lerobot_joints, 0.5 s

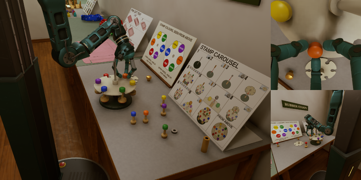R joints -37 -3 122 -42 -105 -119, 344 108 971, 0 -3 -100, -76 65 -2, 30, tips 0 -24 151, 20 11 151, -20 12 152. Torso joints 813. Base. Camera 365 -895 1451, 3 87 -49, 100 -2 2
{"j1.pos": -37.3, "j2.pos": -2.9, "j3.pos": 121.8, "j4.pos": -41.9, "j5.pos": -104.7, "j6.pos": -118.7, "grip.pos": 20, "thumb_x.pos": 0.0, "thumb_y.pos": -23.8, "thumb_z.pos": 151.5, "index_x.pos": 19.7, "index_y.pos": 11.4, "index_z.pos": 151.2, "middle_x.pos": -19.9, "middle_y.pos": 11.5, "middle_z.pos": 151.5, "t1.pos": 812.8, "forward.pos": 0.0, "left.pos": 0.0, "turn_left.pos": 0.0}

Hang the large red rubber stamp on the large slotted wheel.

{"j1.pos": -45.0, "j2.pos": -3.0, "j3.pos": 129.3, "j4.pos": -42.9, "j5.pos": -110.7, "j6.pos": -122.6, "grip.pos": 26, "thumb_x.pos": 0.0, "thumb_y.pos": -26.8, "thumb_z.pos": 152.5, "index_x.pos": 23.7, "index_y.pos": 13.4, "index_z.pos": 152.2, "middle_x.pos": -22.9, "middle_y.pos": 13.5, "middle_z.pos": 152.5, "t1.pos": 812.8, "forward.pos": -0.3, "left.pos": 0.0, "turn_left.pos": 0.0}
